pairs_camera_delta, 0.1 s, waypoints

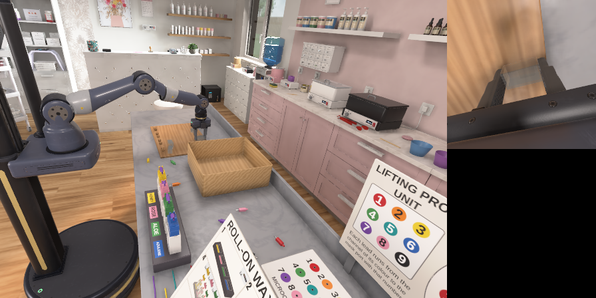R -141 -70 1425, -7 88 47, 89 -16 43, 49. Base. Camera 645, 7 -88 -47

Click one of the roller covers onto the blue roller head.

position x=+0 y=-5 z=-3 rotation rx=-0.2 ry=+0.1 rz=+0.1 grip=-12 | base forward=+0 left=+0 turn_left=+0.0
